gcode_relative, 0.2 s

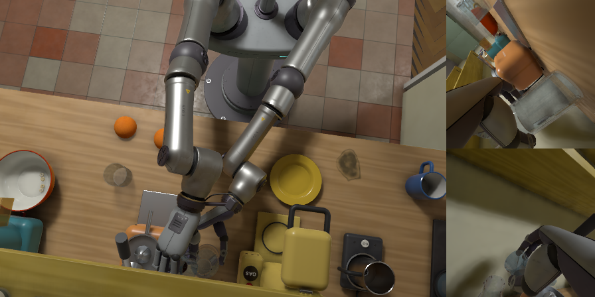R 843 -227 241, 69 5 -72, 63 -53 56, 42, tips 17 22 137, 25 80 138, 5 81 138, -14 77 134. L 840 -183 119, 100 0 6, 0 100 0, 69, tips 17 -10 137, 27 -96 138, 5 -96 138, -16 -93 134. Camera 709 -143 1099, -17 0 -99, -3 100 0

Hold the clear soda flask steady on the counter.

T1 G91 G1 X-3.1 Y-0.9 Z3.6 A1.4 B0.6 C0.4 S27.0
T2 G91 G1 X0.0 Y0.0 Z0.0 A0.0 B0.0 C0.0 S74.9
T2 M100 (thumb) 0.0 14.4 0.9
T2 M100 (index) 0.0 -6.9 0.4
T2 M100 (middle) 0.0 -4.9 0.7
T2 M100 (ring) 0.3 -6.0 0.1
